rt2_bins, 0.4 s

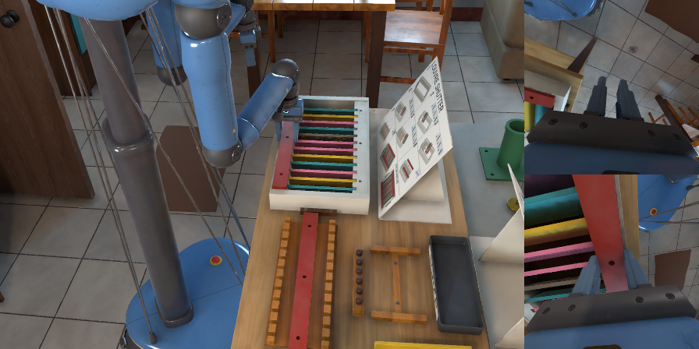R 334 -24 73, -1 0 -100, -88 48 0, 40. L 351 331 147, 6 3 -100, 24 97 4, 20. Base. Camera -171 -1277 1118, 24 71 -66, 93 -36 -6

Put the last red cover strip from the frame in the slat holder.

0 129 127 138 128 128 128 174 128 128 128 128 128 128 201 128 128 128
